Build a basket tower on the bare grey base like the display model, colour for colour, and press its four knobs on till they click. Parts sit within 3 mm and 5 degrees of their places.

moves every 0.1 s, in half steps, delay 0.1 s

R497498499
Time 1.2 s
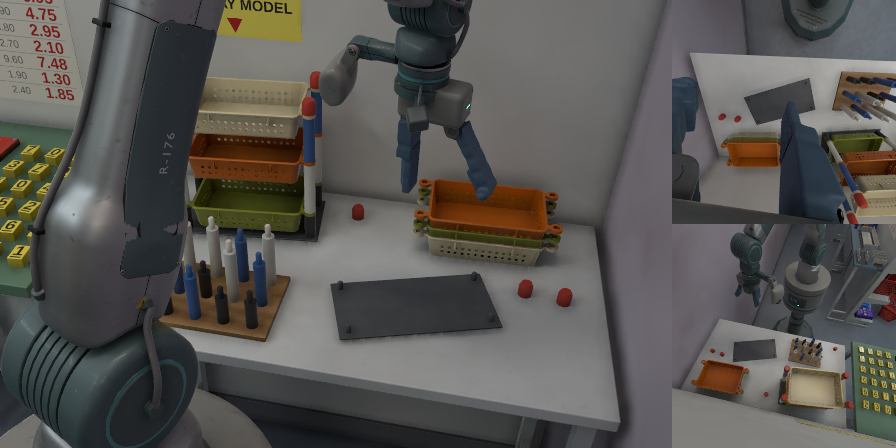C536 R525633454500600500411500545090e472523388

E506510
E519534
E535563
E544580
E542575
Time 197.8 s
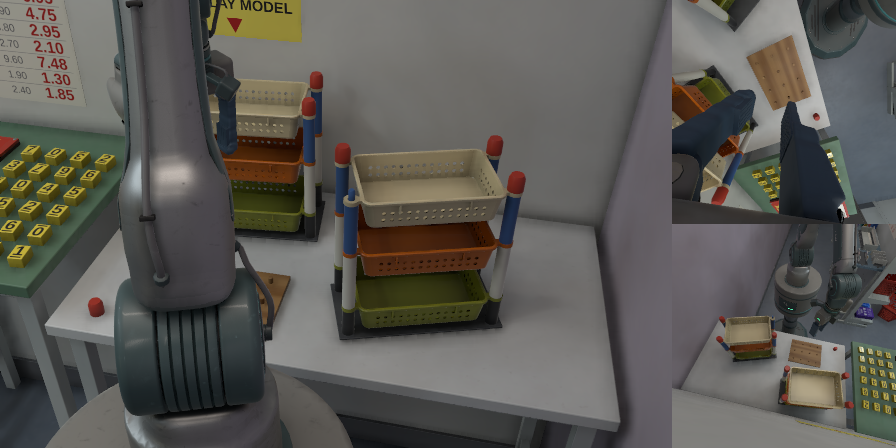C536 R446642482501600500422501437037e460523404

R402552485502492501500
R406556485500492503500
R408560484500494503500
R411566486500494503500
R414570488500494503500
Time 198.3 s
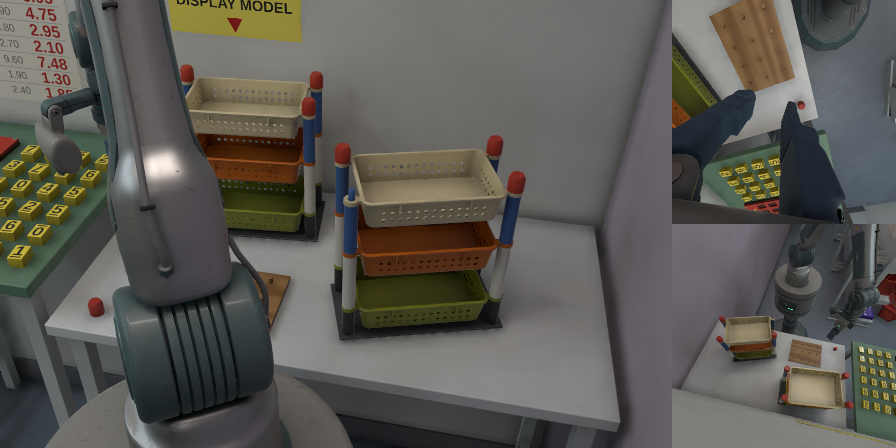C536 R420657478501600500426501432037e448527412

R420576489500494503500
R426582488501492501500
R435590490501494501500
R445596490500494503500
R460596494500494503500
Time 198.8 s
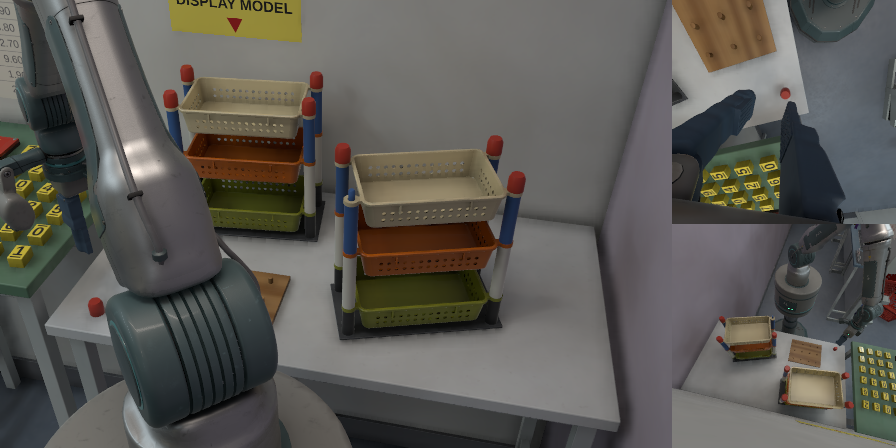C536 R400679475501600500430501428037e433539423

R475590497501496501500
R487572495501496501500
R496550496
R501524499
R501506499
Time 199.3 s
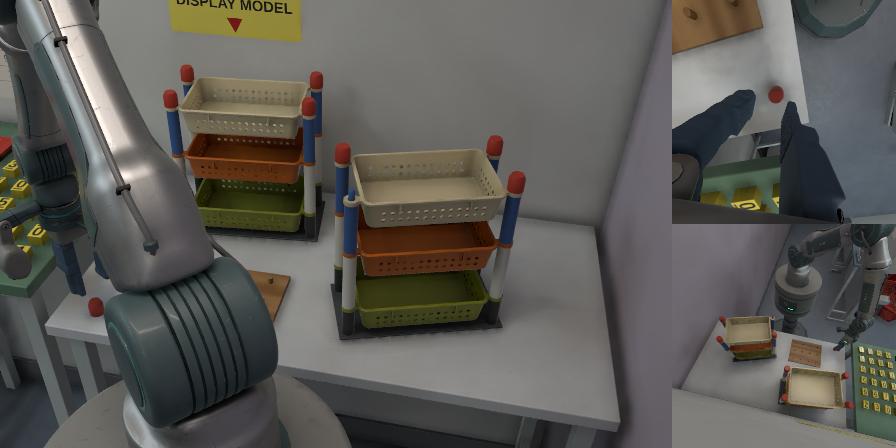C536 R395699474500600500433500426037e423552432

hold
hold
R503522494
R506544492
R505550493
R503540497
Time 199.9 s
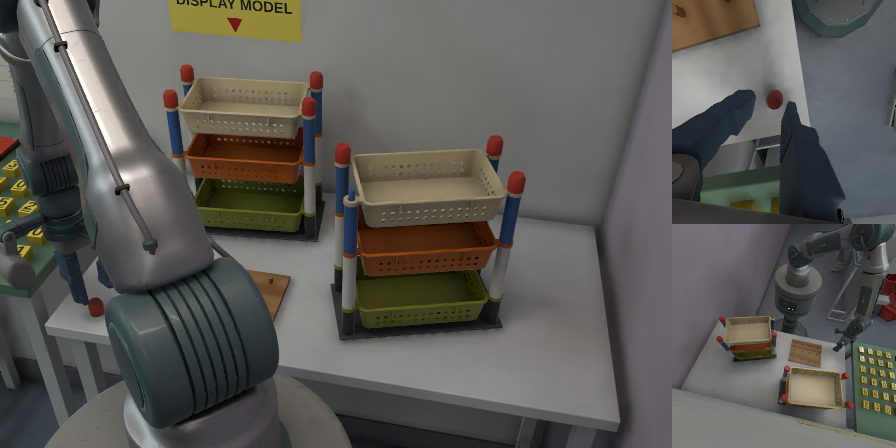C536 R395704474500600500433500426037e421556435

R503526497
R501516499500500500477
R503504500
R503500500
hold
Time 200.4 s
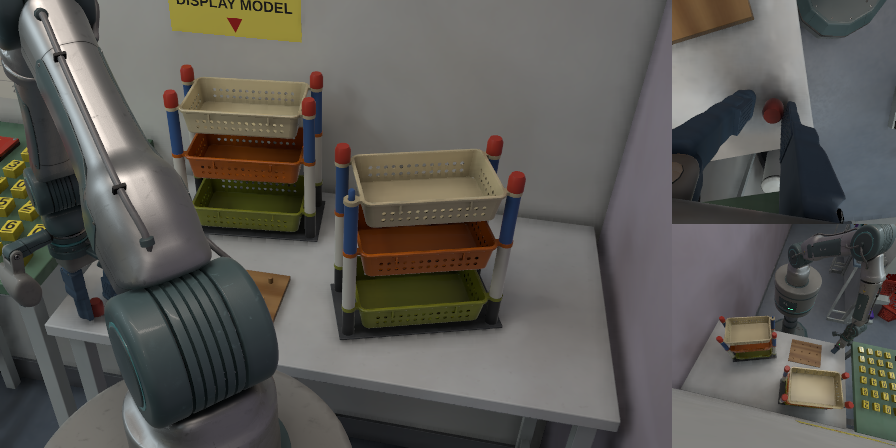C536 R396711474500600500433500426031e420561438

hold
hold
hold
R503478497
R507454496
R520428495
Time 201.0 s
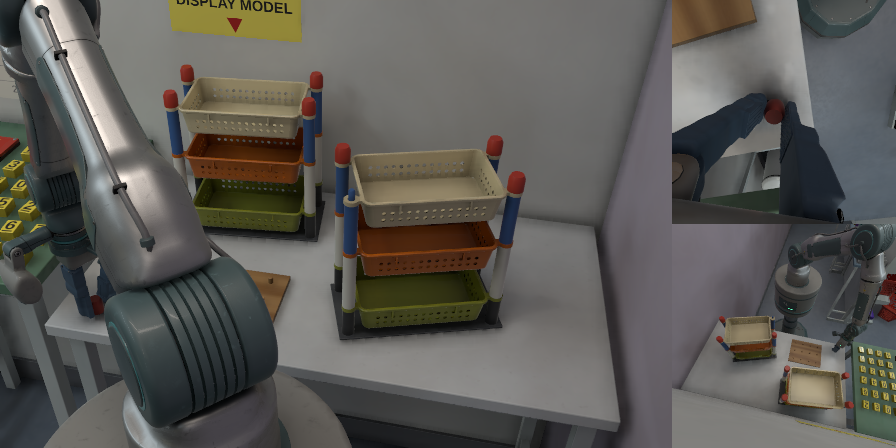C536 R396708474500600500433500426023e420560438

R533414494
R548408494
R561410493
R570414490
R575418491
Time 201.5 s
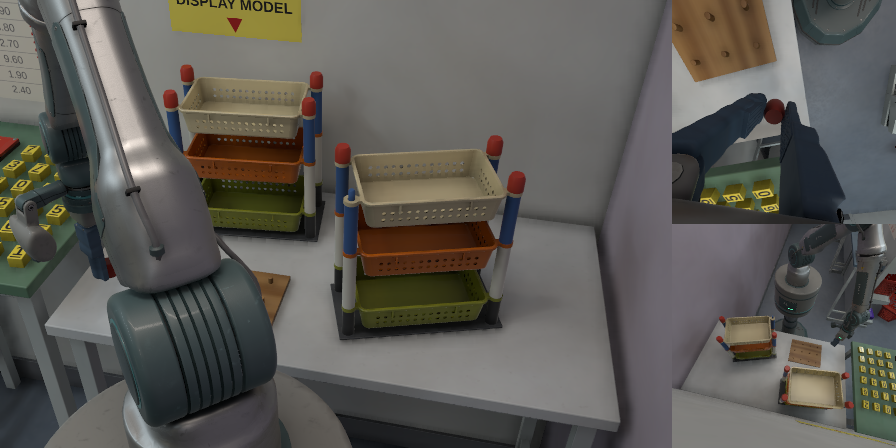C536 R408686473499600500433500426023e432544428

R580422490
R583426490
R585430490
R588432490
R590434489
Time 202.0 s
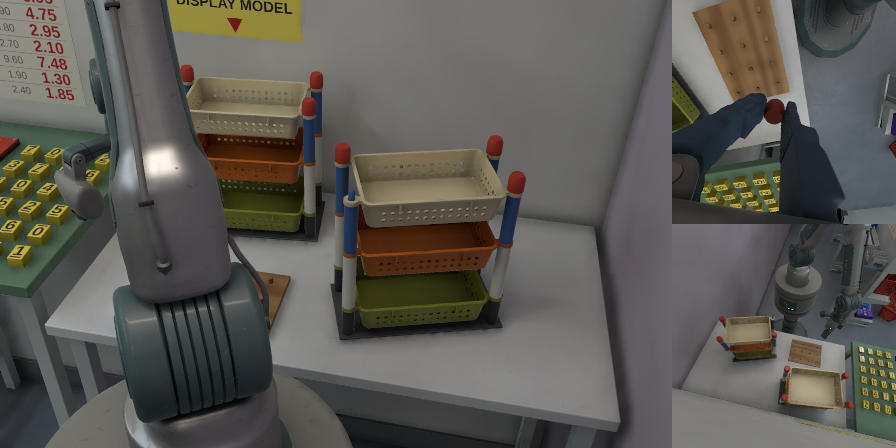C536 R429667471499600500433499426023e448529415

R591436487
R593438489
R594438490
R595440489
R597444487
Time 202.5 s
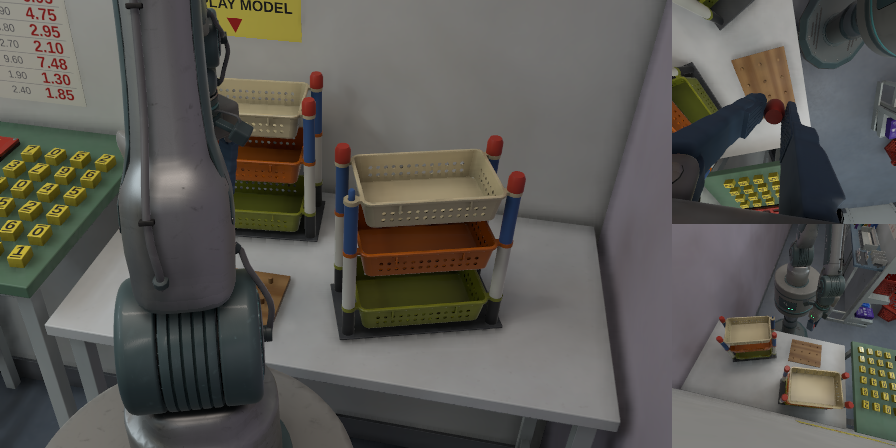C536 R453650469499600500433499426023e461521401

R598446489
R600446490
R600448490
R601452489
R601456489
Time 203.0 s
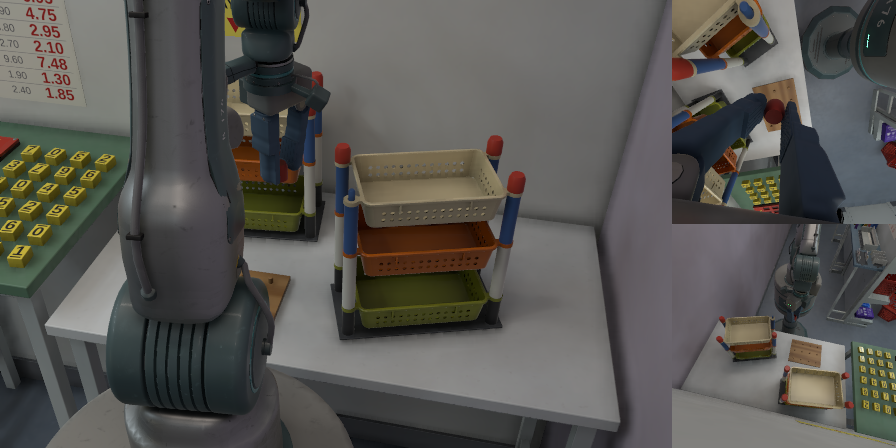C536 R479636466499600500433499426023e469518390

R600460488
R588470490
R571482492
R544502495
R520516498
